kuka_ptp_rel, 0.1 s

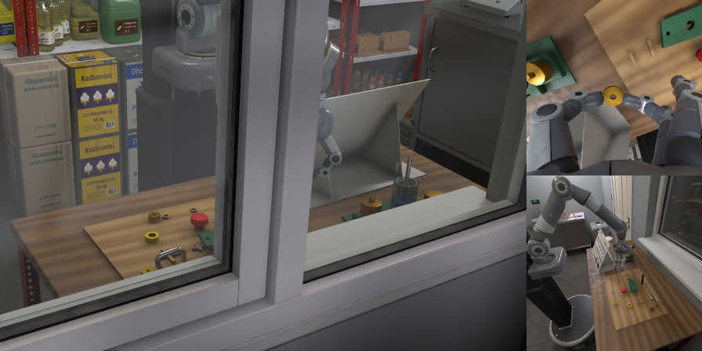R joints -12 38 -20 100 1 54 94, 615 -38 945, -2 -3 -100, -54 -84 3, 29, tips 0 -29 158, 30 101 173, 0 23 160, -30 100 173. Torso joints 802. Base. Camera 1800 -945 1641, -75 51 -43, 54 84 6

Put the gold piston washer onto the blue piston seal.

PTP_REL {A1 -1.31, A2 0.79, A3 -0.14, A4 -3.17, A5 -0.99, A6 2.92, A7 1.00}
GRIP(13.8)
